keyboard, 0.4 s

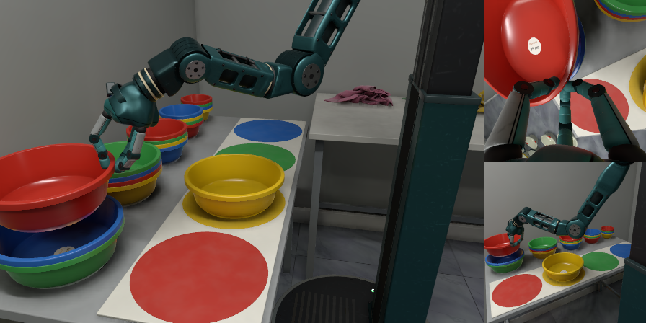R -243 304 677, -36 93 -9, 90 37 23, 4, tips 0 -19 153, 5 3 150, -5 3 151. Base. Camera 495, 0 40 91, 100 1 0

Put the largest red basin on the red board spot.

> d18 r1 s3 z29
